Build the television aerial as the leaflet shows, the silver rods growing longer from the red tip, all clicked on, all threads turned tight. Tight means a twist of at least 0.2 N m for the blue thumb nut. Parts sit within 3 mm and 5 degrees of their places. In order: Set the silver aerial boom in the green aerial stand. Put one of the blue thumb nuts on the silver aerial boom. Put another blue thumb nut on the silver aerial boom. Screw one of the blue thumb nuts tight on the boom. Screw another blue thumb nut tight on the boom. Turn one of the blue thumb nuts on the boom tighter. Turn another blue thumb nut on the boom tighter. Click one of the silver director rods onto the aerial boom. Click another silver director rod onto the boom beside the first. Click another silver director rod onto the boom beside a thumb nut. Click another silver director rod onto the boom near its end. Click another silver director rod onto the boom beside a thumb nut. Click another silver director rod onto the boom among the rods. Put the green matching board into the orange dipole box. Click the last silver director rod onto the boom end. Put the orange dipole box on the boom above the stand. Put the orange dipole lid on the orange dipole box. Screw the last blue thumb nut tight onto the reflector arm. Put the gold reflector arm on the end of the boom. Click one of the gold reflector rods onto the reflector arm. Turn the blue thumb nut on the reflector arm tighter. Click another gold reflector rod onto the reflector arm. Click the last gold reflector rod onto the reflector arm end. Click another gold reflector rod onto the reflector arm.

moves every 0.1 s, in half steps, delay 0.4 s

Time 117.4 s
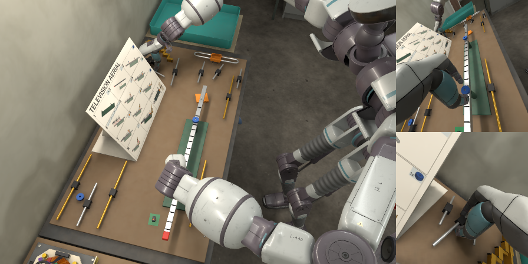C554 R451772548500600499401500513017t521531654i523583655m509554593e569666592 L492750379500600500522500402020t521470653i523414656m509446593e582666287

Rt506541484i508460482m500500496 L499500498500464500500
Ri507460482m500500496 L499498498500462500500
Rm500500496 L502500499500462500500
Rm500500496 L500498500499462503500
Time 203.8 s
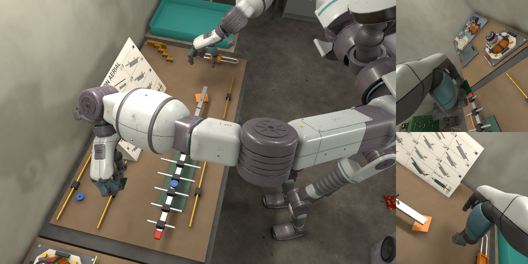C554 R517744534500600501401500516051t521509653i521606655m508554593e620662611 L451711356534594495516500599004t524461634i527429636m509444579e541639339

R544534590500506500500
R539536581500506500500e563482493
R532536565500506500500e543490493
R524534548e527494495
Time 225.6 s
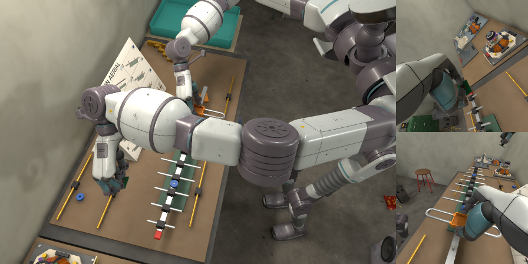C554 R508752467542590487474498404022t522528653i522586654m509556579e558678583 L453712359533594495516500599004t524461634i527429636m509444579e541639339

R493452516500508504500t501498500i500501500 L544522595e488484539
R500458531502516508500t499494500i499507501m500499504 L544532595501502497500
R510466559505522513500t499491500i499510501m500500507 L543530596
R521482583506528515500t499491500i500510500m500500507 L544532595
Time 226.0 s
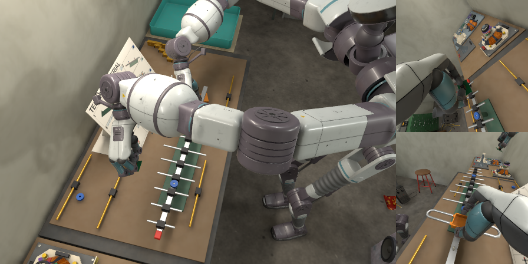C554 R508748467542590486473498404025t523526653i522587654m509556579e558676584 L463714378533594494518500598004t524461634i527429636m509444579e540631345

R528498595507532516500t499494500i500506500m500500507 L547532595500502500500e483514545
R531510596509532515500m500499506 L549530594e485508546
R530516594511530514500m500499505 L551528593502502499500e485512546
R529524592511530514500 L553532589e485518546
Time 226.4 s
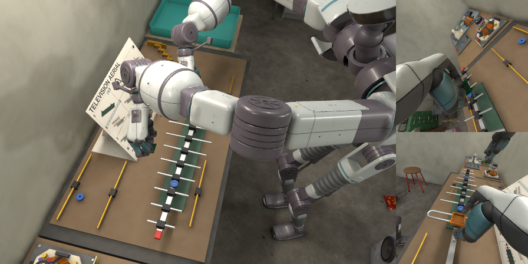C554 R509741479531594484458498409038t522518653i521597655m509555585e573671595 L472722398533594494519500598004t524461634i527429636m509444579e537634353

R524520591514532515500m500500502 L552522588502502499500e487510552
R525522592515532514500 L558526586
R524518591514530512500 L559526588
R522514587514528512500 L556526590499502498500
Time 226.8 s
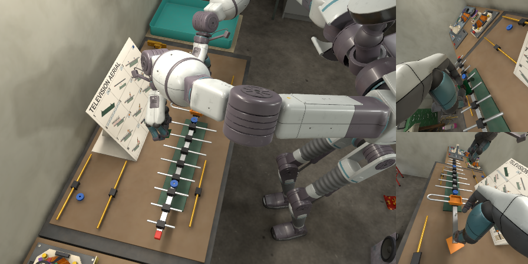C554 R515744500516598485438499421041t522515653i522600655m509554592e598667606 L483728419533594494520500598004t524461634i527429636m509444579e534636363

R516510574513524511500 L553528589e492508572
R514510559511520507500 L550530589502502499500e491520568
R509512539509516504500 L546532589502502499500e487570549
R504514523507510503500 L542536582e486608536
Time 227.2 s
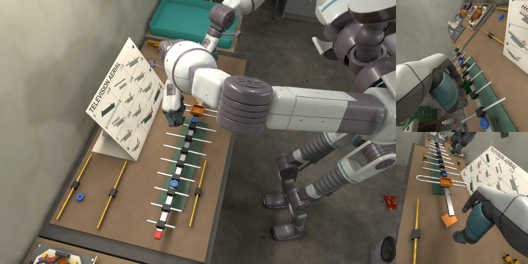C554 R519748520504600494422499438042t522515653i522600655m509554593e619663611 L496733438533594493522500598004t524461634i527429636m509444579e531640375

R499510510 L534536568e493598535
L524534553500502500500e498562536
L515530533e501538525
R502500499 L509528515
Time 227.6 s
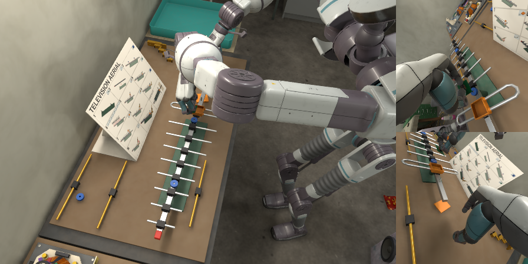C554 R522751529500600500415500448042t522515653i522600655m509554593e627662612 L506740457534594493523499597004t524461634i527429636m509444579e529653387

L502516503
hold
hold
hold
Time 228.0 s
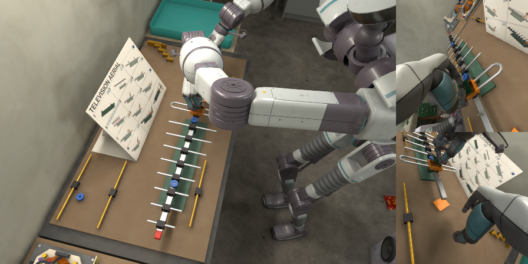C554 R522751530499600500415500448042t522515653i522600655m509554593e627662612 L510747465534594492524500597004t524461634i527429636m509444579e529663393

Ri500501500
Rt500497501i500505501
Rt500488502i500514501
Rt500479500i500523499
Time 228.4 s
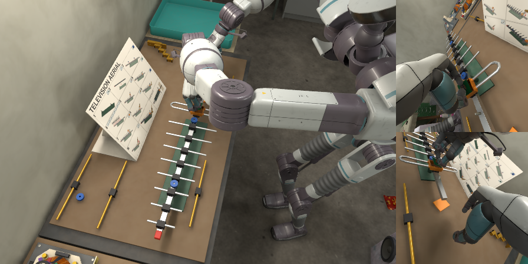C554 R521751530500600500415500448042t522515653i522600655m509554593e627662612 L510748465534594492524499597004t524461634i527429636m509444579e529663393

Rt500477498i500523497
Rt500483497
hold
hold
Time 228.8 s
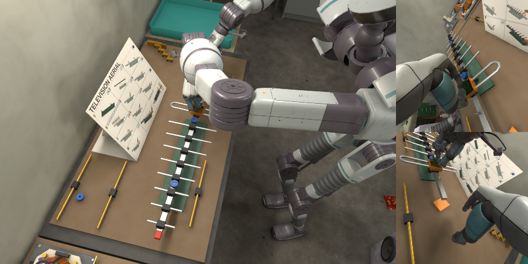C554 R522751530500600500415500448061t521503655i521615656m509554593e627662612 L510748465534594492524499597004t524461634i527429636m509444579e529663393

hold
L501500495500502500500
L502500492498504501500
L501504495493504511500
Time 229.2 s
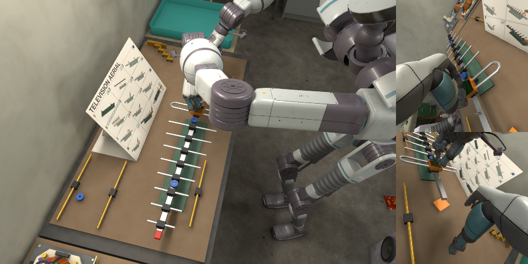C554 R522751530500600500415500448085t521486652i521629653m509554593e627662612 L510748465534594492524499597004t524461634i527429636m509444579e529663393

L503506501487502522500
L505506504484500528500e503478536
L507506503483500526500
L504506502490500518500e503484528
L501508502
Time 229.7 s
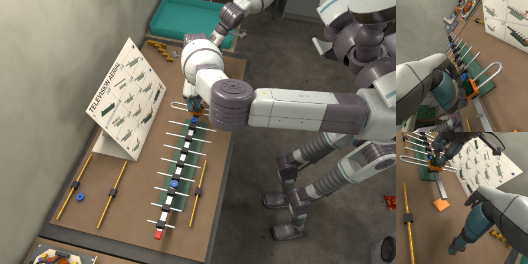C554 R521751529500600500415500448085t521486652i521629653m509554593e627662612 L510748464528595488526504597004t524461634i527429636m509444579e529662394

L500504500
L503502501
L504502502501500497500
L505502504503500493500
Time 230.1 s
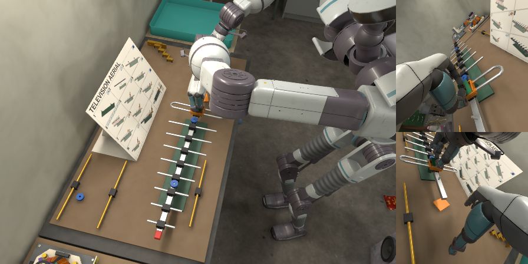C554 R522751530500600500415500448085t521486652i521629653m509554593e627662612 L510750464513597479524517596004t524461633i527429636m509444579e529659400

L501504502510500485500e497522479
L497508499515500477500
L493510497515500475500t500496499i501505498e497534464
L492506495513500476500t500497500e499536468
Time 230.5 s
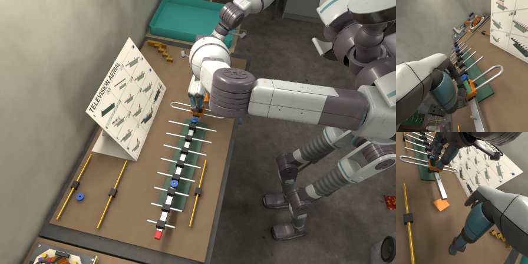C554 R521751530500600500415500448085t521486652i521629653m509554593e627662612 L511750464514597480524516596004t524461633i527428636m509444579e529659400

L496508498508500486500i500502500e501528478
L499506498t500498500i500502501
Lt500498500
L501500502t500497500i500502501
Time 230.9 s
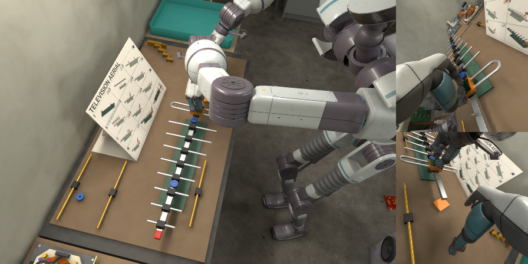C554 R522751530499600500415500448085t521486652i521629653m509554593e627662612 L511751464529595489526503597000t525455631i528435632m509444579e529666393

hold
Lt500497499i500503500
Lt500497499
Lt500496499
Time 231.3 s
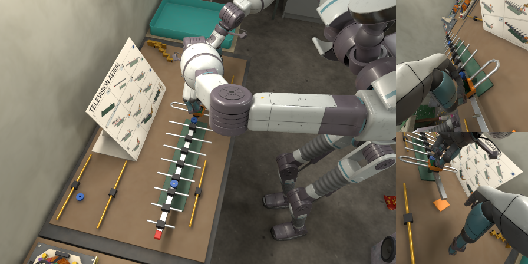C554 R522751530500600500415500448085t521486652i521629653m509554593e627662612 L510751464533594491526500597000t525454632i528437632m509444579e529667392

L500500500t500499500i500500501m500500499
Lt500501500i500499501m500500502
Lt500499500m500501504
Lt500499500m500501505
L500500500t500498500i500500501
Lm500500502
Lm500500502
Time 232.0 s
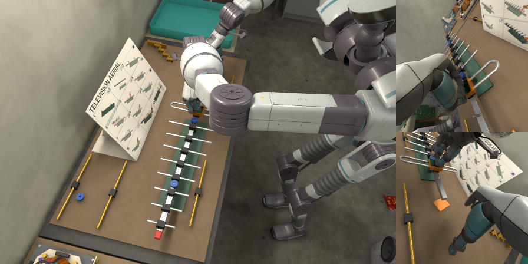C554 R522751530500600500415500448085t521486652i521629653m509554593e627662612 L510751464533594491526500597000t524454633i528437634m509445581e529667392

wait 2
Lt500501500i499497501m500500502
Lt500506501i498490501m500501505
Lt500510500i498484501m500500507
Lt500510501i498484501m500500503
Lt500506500m500500503
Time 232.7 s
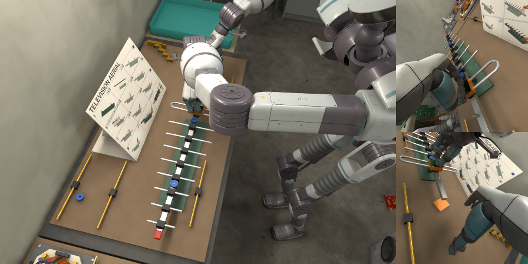C554 R522751530500600500415500448085t521486652i521629653m509554593e627662612 L510751464533594491526500597000t524454633i528436634m509445585e529667392

Li499497500
hold
hold
hold
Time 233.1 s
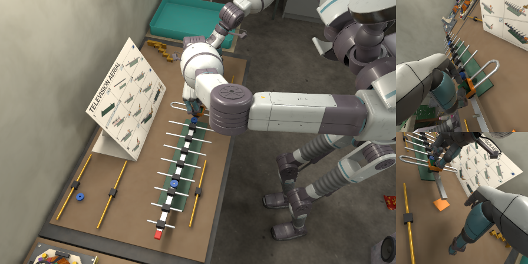C554 R522751530500600500415500448085t521486652i521629653m509554593e627662612 L510751464533594491526500597010t524464634i526420635m509446591e529667392

L501498502
L503492501e499488503
L503484501e499480503
L500478500e500478500
L500478500e500480500
L500484500
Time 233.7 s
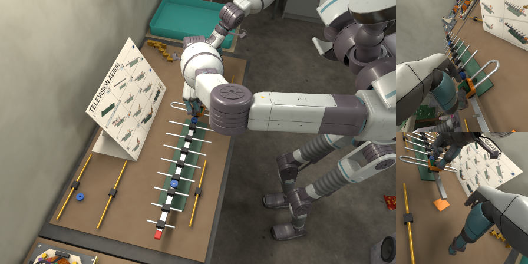C554 R522751530500600500415500448085t521486652i521629653m509554593e627662612 L510750464533594491526500597012t524465634i526418635m509446593e529666392

hold
hold
L470466513t500498500i500501500e501468521
L441430526t500495500i501505500e504436542
